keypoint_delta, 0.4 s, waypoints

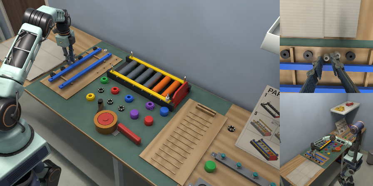R -392 878 1158, 0 100 0, 35 0 94, 25. Base. Camera 924, 2 70 71, 100 -2 0

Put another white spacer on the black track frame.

R500510500500500499501500499 B500500500
